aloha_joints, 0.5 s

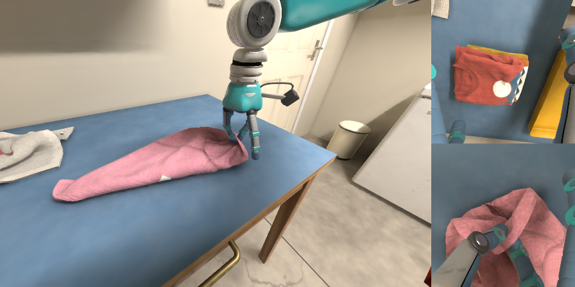R joints 73 62 -83 119 81 -74 -8, 390 -234 62, 1 0 -100, 16 99 0, 0, tips 0 -2 125, 75 0 122, 0 10 126, -82 0 120. L joints 64 88 -32 109 -73 112 -79, 379 411 318, 0 0 -100, -51 -86 0, 126, tips 0 73 123, 93 0 112, 0 -72 123, -93 0 112. Torso joints 435. Base. Head -29 34. Camera 154 -42 246, 72 -39 -57, -48 -88 0
[1.112, 1.533, -0.559, 1.900, -1.281, 1.957, -1.375, 1.00, 0.000, 0.073, 0.123, 0.093, 0.000, 0.112, 0.000, -0.072, 0.123, -0.093, 0.000, 0.112, 1.278, 1.087, -1.444, 2.071, 1.407, -1.300, -0.144, 0.00, 0.000, -0.002, 0.125, 0.075, 0.000, 0.122, 0.000, 0.010, 0.126, -0.082, 0.000, 0.120, 0.435, 0.000, 0.000, 0.000, -0.499, 0.601]

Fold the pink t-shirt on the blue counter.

[1.112, 1.533, -0.559, 1.901, -1.281, 1.956, -1.374, 1.00, 0.000, 0.072, 0.123, 0.096, 0.000, 0.108, 0.000, -0.072, 0.123, -0.096, 0.000, 0.108, 1.409, 1.136, -1.393, 2.113, 1.568, -1.375, -0.278, 0.00, 0.000, 0.028, 0.099, 0.075, 0.000, 0.122, 0.000, -0.032, 0.086, -0.085, 0.000, 0.117, 0.436, 0.000, 0.000, 0.000, -0.498, 0.600]
